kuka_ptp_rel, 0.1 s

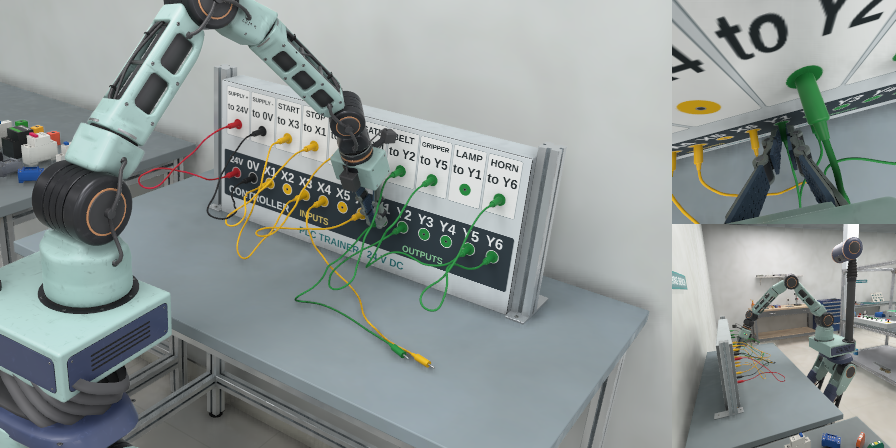R joints 4 36 -19 99 45 24 -50, 649 -165 132, 47 -4 -88, -7 -100 0, 11. Torso joints 347. Base. Camera -715 -863 796, 79 46 -41, 52 -85 6

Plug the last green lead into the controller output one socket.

GRIP(27.3)
